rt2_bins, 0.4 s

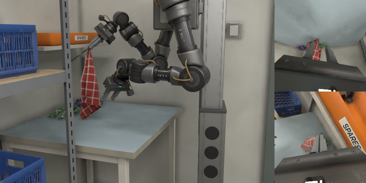R 492 -63 1171, 70 29 -66, 71 -44 55, 2. L 358 88 939, 54 -39 -75, 68 72 13, 36. Base. Camera -79 1489 1236, 21 -96 -18, -98 -21 -1

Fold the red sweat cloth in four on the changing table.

0 128 128 128 128 128 128 248 128 128 128 128 128 128 171 128 128 128
